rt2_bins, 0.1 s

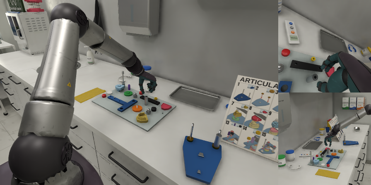R 672 173 108, 0 -1 -100, 92 -40 0, 33, tips 15 23 124, 24 71 125, 7 71 125, -10 40 66, -22 39 59. Base. Camera -3 -321 549, 68 56 -48, 63 -78 -1

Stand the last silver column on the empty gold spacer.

0 128 128 128 128 128 128 168 128 128 128 128 128 128 128 128 128 128 128 128 128 128 128 128 128 128
